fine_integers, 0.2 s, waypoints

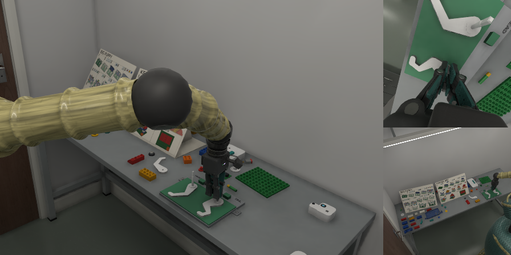R 607 -654 54, 0 0 -100, 99 -13 0, 7. Base. Camera -354 -1053 781, 80 41 -43, 47 -88 3
60716,-65380,5371,-23582,-20749,15,664,0,0,0

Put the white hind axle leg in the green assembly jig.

60728,-65356,5399,-23582,-20751,25,1782,0,1,0
